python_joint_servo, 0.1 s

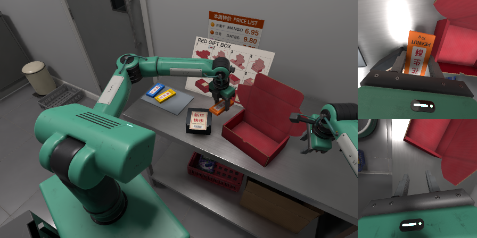R joints 111 37 -103 88 -73 75 -79, 676 -166 188, 16 21 -96, 77 58 26, 40. L joints 100 39 -96 89 -86 85 -129, 674 207 125, 12 -4 -99, 2 -100 5, 52. Torso joints 608. Base. Camera 69 -255 828, 41 55 -73, 76 -64 -5
right.servo_j([1.935, 0.652, -1.793, 1.540, -1.273, 1.314, -1.372])
right.gripper.move(0.040)
left.servo_j([1.754, 0.676, -1.670, 1.549, -1.496, 1.476, -2.247])
left.gripper.move(0.052)
torso.move(0.608)
base.move(0.000, 0.000, 0.000)

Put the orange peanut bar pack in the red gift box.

left.servo_j([1.737, 0.542, -1.649, 1.496, -1.497, 1.463, -2.162])
left.gripper.move(0.051)
